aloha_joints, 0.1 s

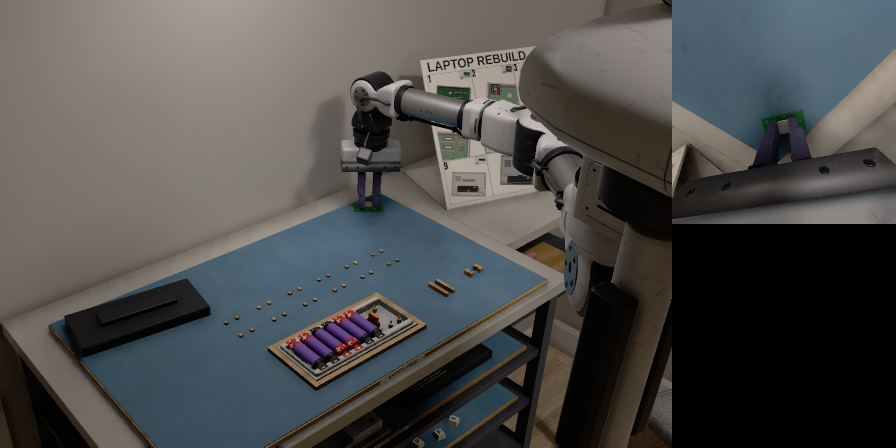R joints 37 89 -92 55 -89 88 -133, 902 -104 28, 0 1 -100, 47 88 1, 15. Torso joints 644. Camera -206 634 732, 75 -45 -50, -51 -86 1
[0.641, 1.551, -1.605, 0.966, -1.561, 1.529, -2.329, 0.13, 0.644]

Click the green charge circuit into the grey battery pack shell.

[0.641, 1.556, -1.603, 0.967, -1.558, 1.534, -2.328, 0.07, 0.644]
